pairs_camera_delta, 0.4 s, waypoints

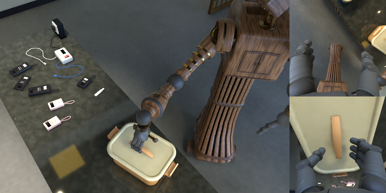R -17 260 1486, -5 68 73, -56 59 -59, 66, tips 0 -43 145, 23 40 147, 0 41 147, -23 40 147. L 563 158 1136, -3 64 76, -99 -12 7, 126, tips 0 76 145, 23 -74 147, 0 -74 147, -23 -74 147. Camera 1502, 3 -65 -76

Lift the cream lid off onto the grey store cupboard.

R: position x=+0 y=+3 z=+2 rotation rx=-0.2 ry=+0.3 rz=+0.5 grip=-6 thumb thumb_x=+0 thumb_y=+2 thumb_z=+0 index index_x=+0 index_y=-1 index_z=+0 middle middle_x=+0 middle_y=-3 middle_z=+0 ring ring_x=+0 ring_y=-1 ring_z=+0 | L: position x=+0 y=+0 z=+0
